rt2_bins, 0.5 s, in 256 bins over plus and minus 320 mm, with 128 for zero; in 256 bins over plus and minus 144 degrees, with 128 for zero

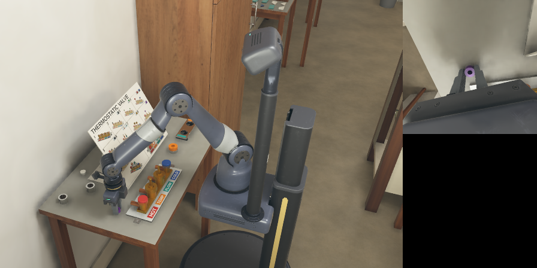R 444 302 15, 0 0 -100, 12 -99 0, 23. Base. Camera -205 1280 1218, 25 -77 -59, -95 -32 3

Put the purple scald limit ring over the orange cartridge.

0 128 127 134 128 128 128 225 128 128 128
